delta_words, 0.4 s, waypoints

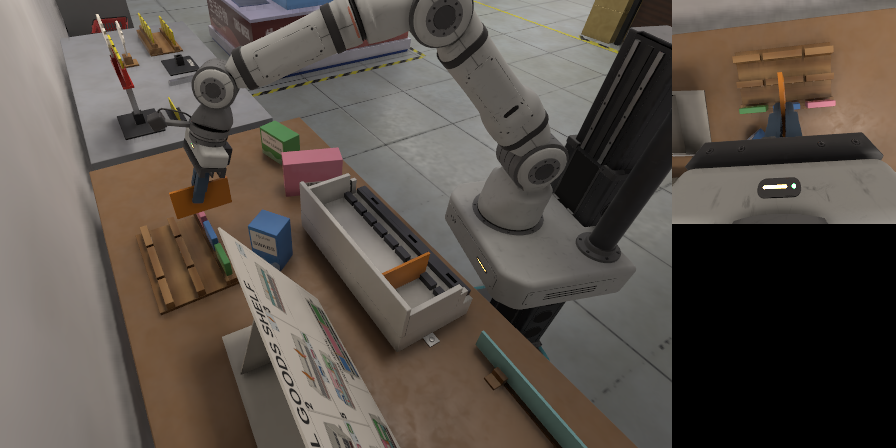R -260 507 610, -30 94 -17, -50 0 87, 4. Base. Camera 665, 1 69 72, 100 -2 0

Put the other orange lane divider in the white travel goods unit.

R right 146 up 30 away 2 tipright 1 close 4 B500500500
